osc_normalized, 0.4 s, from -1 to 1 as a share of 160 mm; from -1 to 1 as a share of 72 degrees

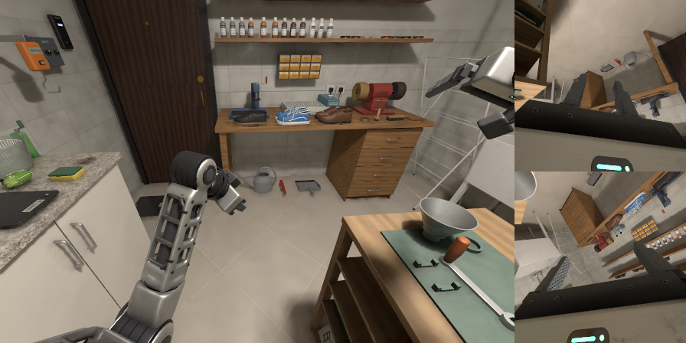R 597 -269 1264, 88 0 -47, 18 93 33, 110. L 511 178 1007, 60 -10 -79, 51 81 28, 46. Base. Head 14 32. Camera 127 22 1354, 82 20 -53, 24 -97 0

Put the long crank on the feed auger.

[0.000, 0.003, -0.002, 0.000, 0.000, 0.000, -1.00, 0.000, 0.000, 0.000, 0.000, 0.000, 0.000, 0.16, -0.376, -0.012, 0.059, 0.000, 0.000]
